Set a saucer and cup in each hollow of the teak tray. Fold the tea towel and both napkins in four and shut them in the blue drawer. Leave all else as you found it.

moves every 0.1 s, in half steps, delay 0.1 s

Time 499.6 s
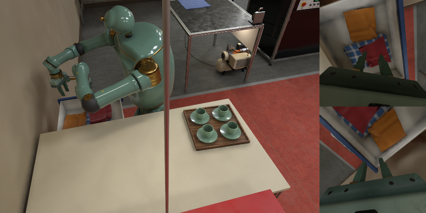C544 R342733522507600498472500404036e356693592 L378733510487599504528500596036e414680441

R520504529491520496497 L512494475498516495500
R522506537489524495494 L513494468498522495504
R523504540487526494500 L514494465498524495500
R525504540486528491496 L514494465496522494504
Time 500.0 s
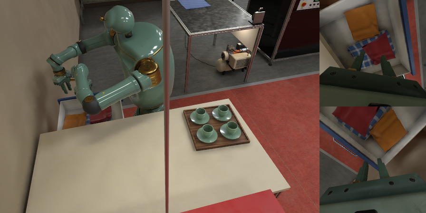C544 R346734528509599490460495409027e358695602 L380732505490599504539500592046e417680436

R525506540486528491500 L514494465495522496500
R524506542487526494496 L515494463495524496504e517504477
R525504540487526494500 L515494463496524494500
R523506540488526492497 L514494465496522494504
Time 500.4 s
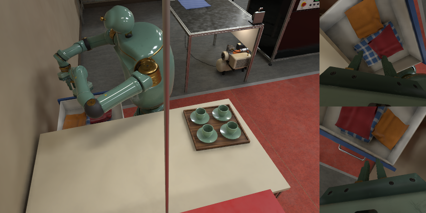C544 R350736536511597480443489418019e364697617 L383731498493600503553501585054e421680431

R522508537488526492500 L512494464496522494500
R523512535487526494496 L513494462496522494504
R526518530486524491500e544500556 L514494460498524495500
R527526523485522489500 L513494462499522497505
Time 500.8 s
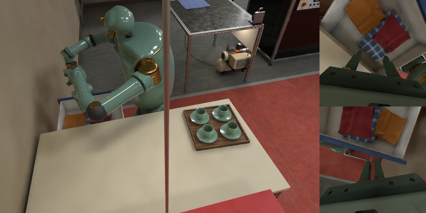C544 R355738545510594467426485434012e372696631 L386730489498600501568500573062e424679426

R526534515487518490500 L515496463498520499500
R526538506486514491496 L514496465498520499504
R526542501487512490500 L512498466500520500500
R526544501487512490500 L510498465500520500504
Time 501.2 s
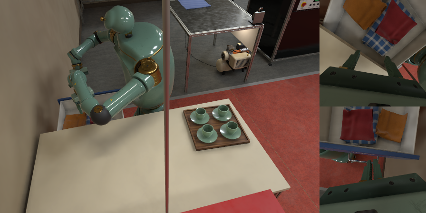C544 R360743548511590458417485446006e380697640 L388729482500600500578500563071e430680421

R526544501487512490500 L512498466500518500500
R523544502487512490494 L513496468500518500503
R522540501486512491500 L512496470500518500500
R520534500488510492500 L509498471498516499500e518508489
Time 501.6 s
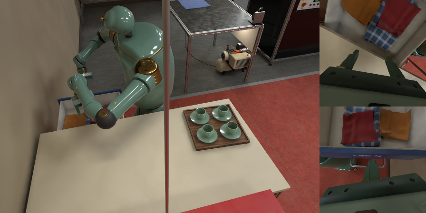C544 R366754548514584447411487456000e386698644 L391729474499600501587500549078e436681416

R517526501492508494500 L508498477498512499500
R511520501495506496500 L507498486500508500500
R506510501
R504502500498500499500
